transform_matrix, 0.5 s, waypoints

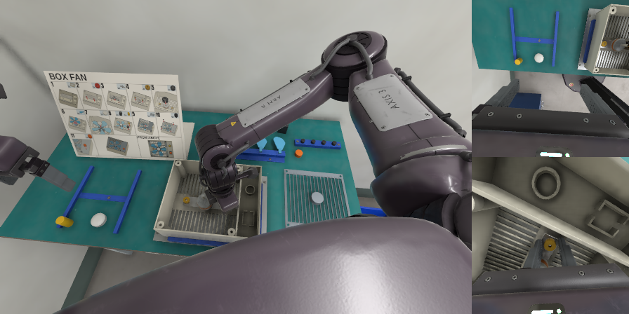R 335 -54 40, 0 0 -100, -99 -14 0, 28. L 400 287 298, 0 -1 -100, -42 -91 0, 110. Base. Camera 121 -20 650, 51 -17 -85, -32 -95 0
right matrix: 0.141 -0.990 -0.003 0.335 -0.990 -0.141 0.004 -0.054 -0.004 0.003 -1.000 0.040; gripper: 0.028
left matrix: 0.906 -0.424 0.005 0.400 -0.424 -0.906 -0.006 0.287 0.007 0.003 -1.000 0.298; gripper: 0.110
base: 0.000 0.000 0.000

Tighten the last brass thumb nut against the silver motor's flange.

right matrix: 0.947 -0.321 0.000 0.336 -0.321 -0.947 0.000 -0.054 0.000 0.000 -1.000 0.041
left matrix: 0.906 -0.424 0.004 0.400 -0.424 -0.906 -0.004 0.287 0.006 0.002 -1.000 0.298
base: 0.000 -0.001 -0.001
